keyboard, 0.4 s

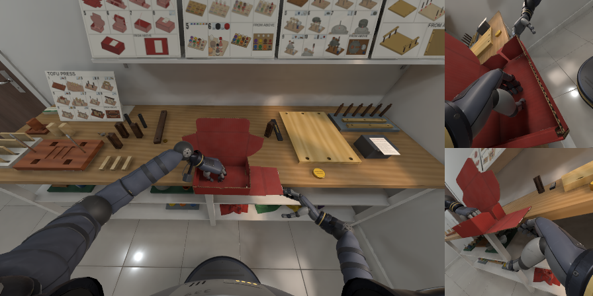R 267 663 265, -94 34 10, 2 -23 97, 80, tips 15 -1 125, 21 94 125, 4 94 125, -13 94 122, -28 95 107. L -35 615 358, 2 100 0, -100 2 -5, 18, tips 16 -33 122, 21 -65 124, 4 -67 124, -12 -69 121, -27 -72 110. Base. Head 0 48. Camera 1471, 0 74 67, 100 0 0

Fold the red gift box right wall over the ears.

R> a21 r53 s1 k6 e1 l4 L> z10
